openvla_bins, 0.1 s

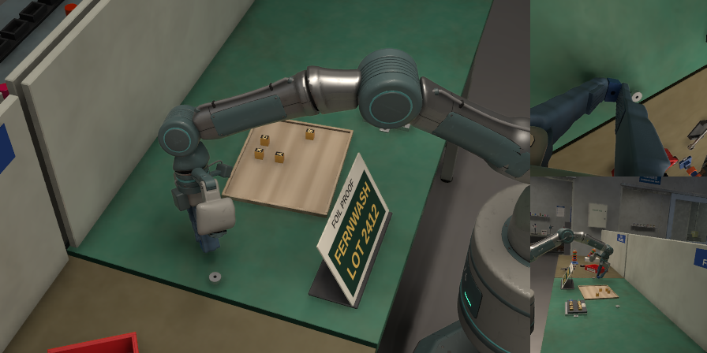R -108 131 1554, 17 86 48, 43 37 -82, 18. Base. Camera 1225, -3 -71 -70

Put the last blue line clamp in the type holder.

138 115 130 128 125 125 29 128 128 128
